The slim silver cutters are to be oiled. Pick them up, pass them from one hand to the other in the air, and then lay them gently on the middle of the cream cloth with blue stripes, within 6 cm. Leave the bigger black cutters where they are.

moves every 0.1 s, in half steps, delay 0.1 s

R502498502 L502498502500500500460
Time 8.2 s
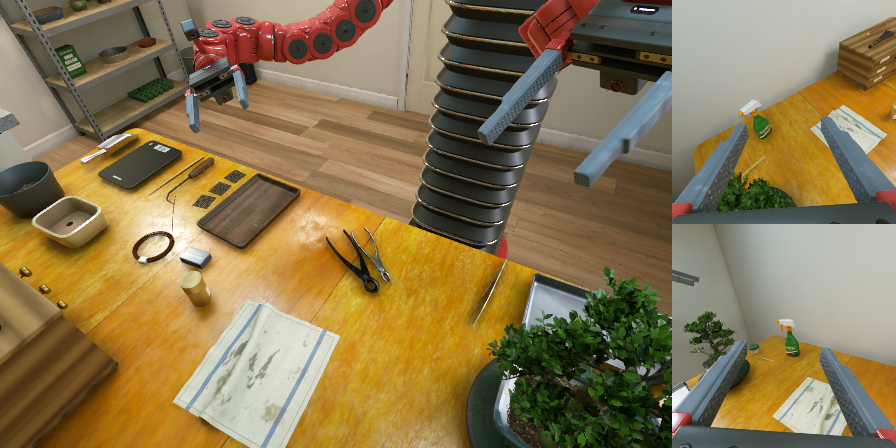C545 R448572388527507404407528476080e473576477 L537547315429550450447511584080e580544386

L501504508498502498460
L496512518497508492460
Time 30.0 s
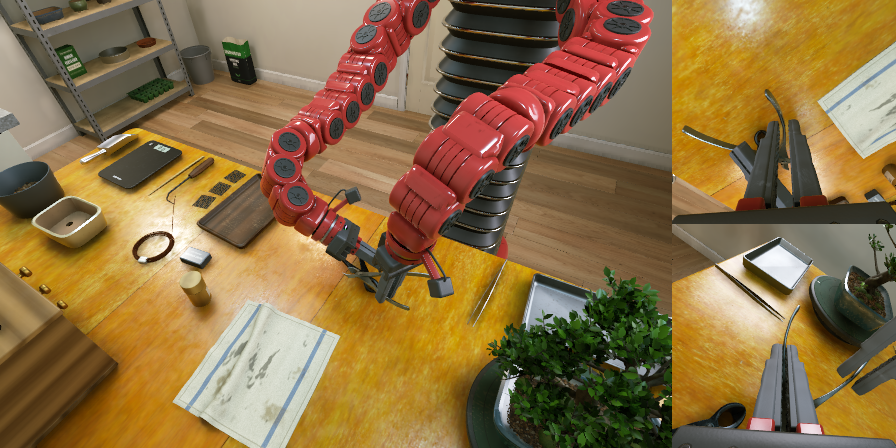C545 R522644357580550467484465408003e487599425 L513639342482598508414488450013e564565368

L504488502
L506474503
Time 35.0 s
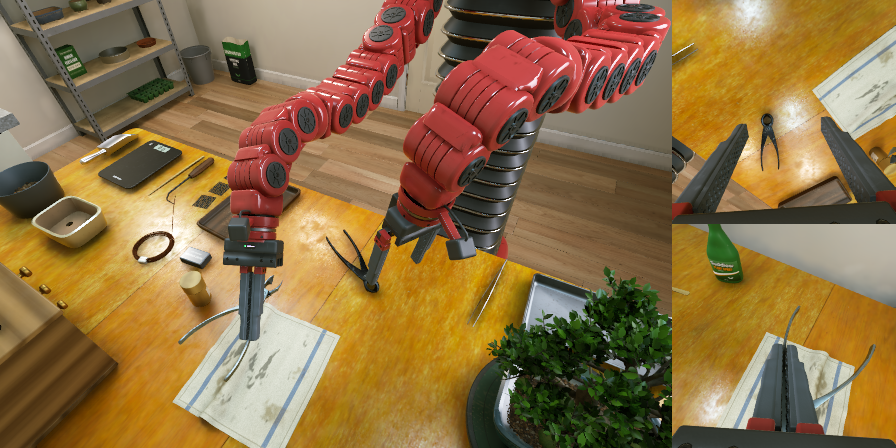C545 R459626317490567426401500513003e491583411 L516621342482598508414489450080e568553366

R502534502e498532496 L502536502e494538497
R502534502e496530496 L502534502e494536497
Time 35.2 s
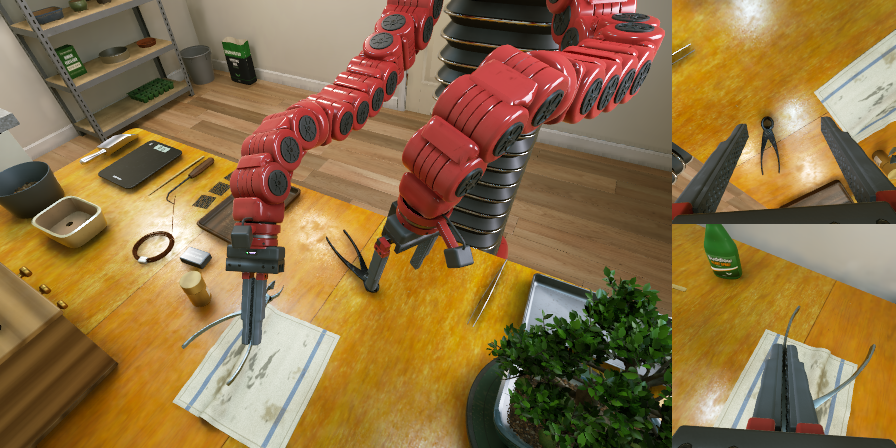C545 R459629317490567426401500513003e491587411 L516624342482598508414489450080e568557366

R500532502e496528496 L502534502e494534497
R500534502e496530496 L502536502e496536498
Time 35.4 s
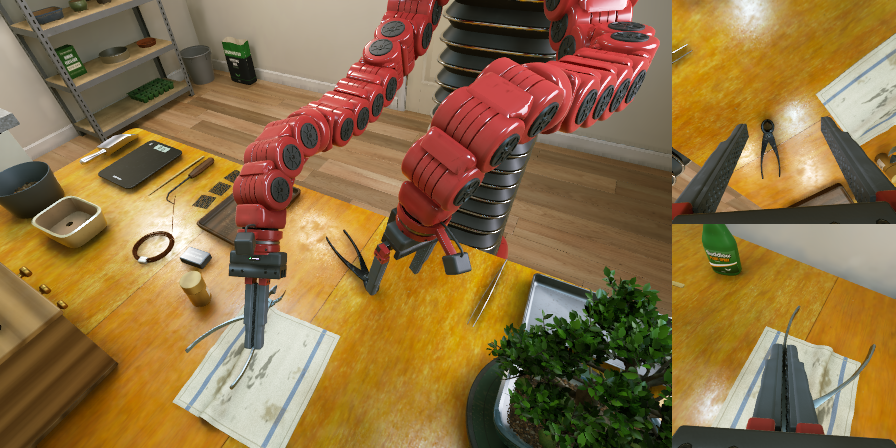C545 R459633317490567426401500513003e492590411 L516628342482598508414489450080e568560366

R502534502e499532494 L502536502e496538498
R502536502e498534496 L502536502e496540498
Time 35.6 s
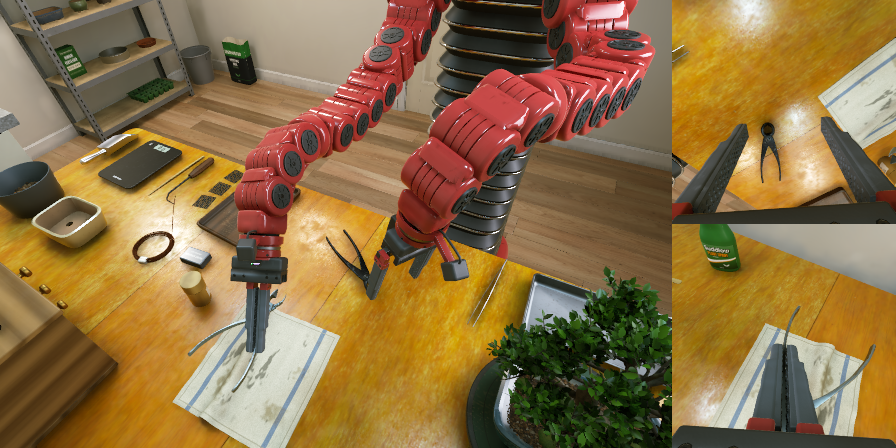C545 R459636317490567426401500513003e491594411 L516631342482598508414489450080e568563366

R502536502e498534496 L502538502e494540497
R502536502e496532496 L502536502e496536498
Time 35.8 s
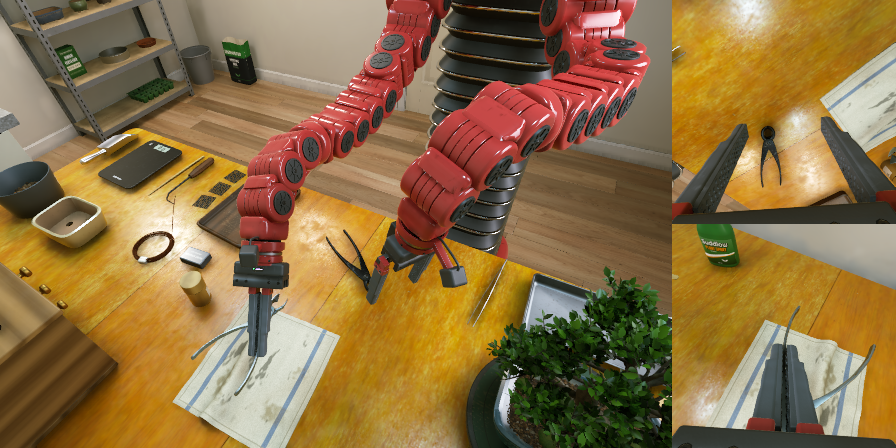C545 R459639317490567426401500513003e491597411 L516634342482598508414489450080e568567366

R500532502e496530496 L502534502e494534497
R500534502e496532496 L502534502e496538498
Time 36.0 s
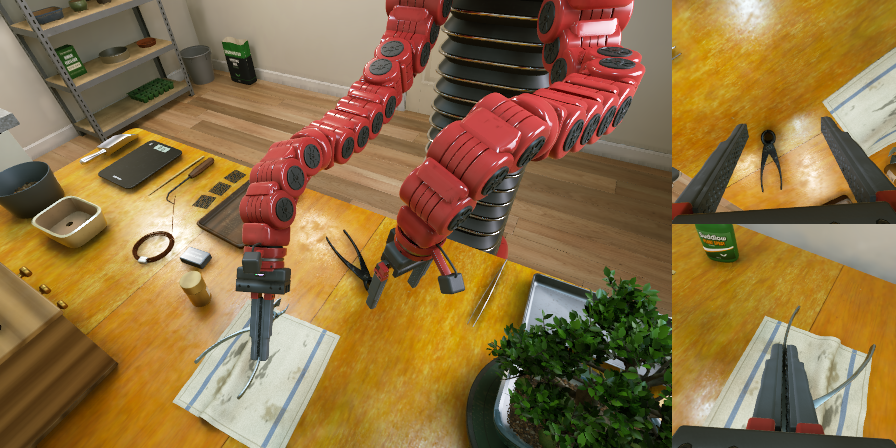C545 R459643317490567426401500513003e492601411 L516638342482598508414489450080e568570366

R502538502e496536496 L502538502e494542497
R502540502e498536496 L500540502e494542497
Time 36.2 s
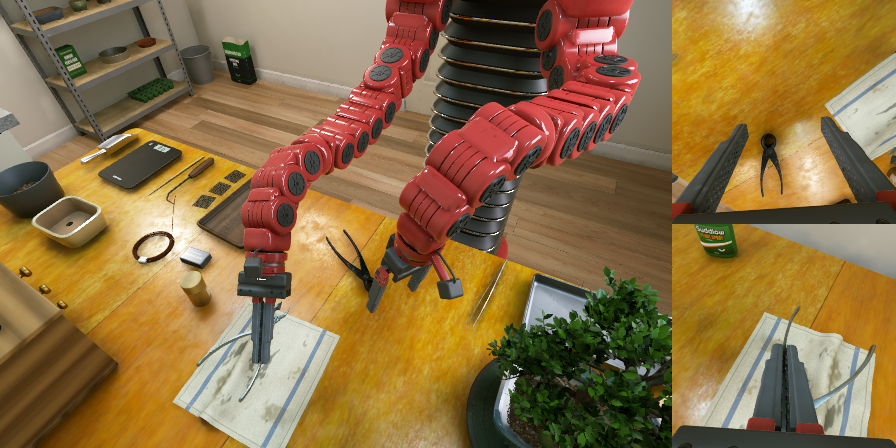C545 R459646317490567426401500513003e491604411 L516641342482598508414489450080e568574366

R502536502e498534496 L500538502e494540497
R502534502e499532494 L502536502e496538498
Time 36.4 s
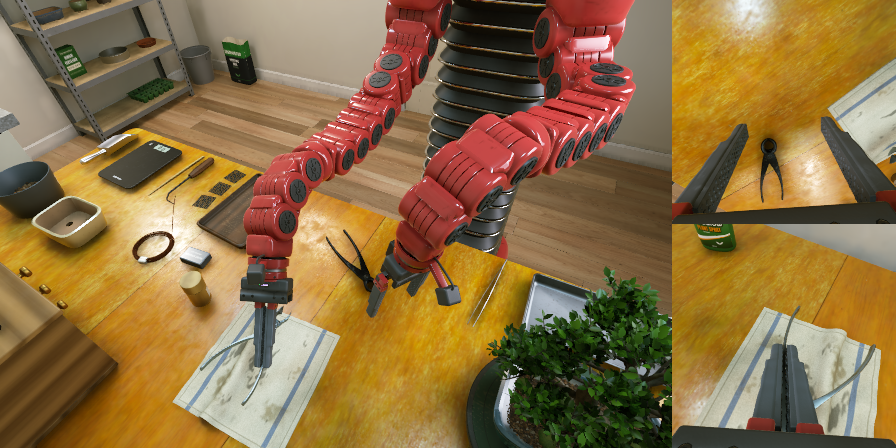C545 R459650317490567426401500513003e491608411 L516645342482598508414489450080e568578366

R500532502e496530496 L502534502e496536498
R502530502e496530496 L502530502e496534498
